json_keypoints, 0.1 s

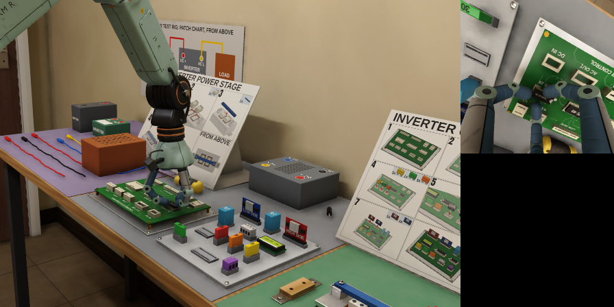R 485 76 31, 2 -9 -100, 6 99 -9, 22, tips 0 -18 131, 17 8 133, -17 8 133. Base. Camera -107 -766 451, 64 72 -28, 75 -65 5
{"arm": {"points": [482.8, 86.9, 150.4, 483.8, 55.7, 32.6, 486.4, 97.1, 29.1], "thumb": [0.0, -18.4, 131.4], "index": [17.5, 8.4, 132.6], "middle": [-16.8, 8.1, 132.9]}, "base": [0.0, 0.0, 0.000]}

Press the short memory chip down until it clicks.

{"arm": {"points": [483.9, 86.3, 154.0, 484.6, 64.3, 35.0, 486.0, 95.4, 33.3], "thumb": [0.0, -13.1, 132.4], "index": [11.7, 6.8, 132.5], "middle": [-11.0, 6.1, 132.9]}, "base": [-0.2, 0.0, 0.000]}
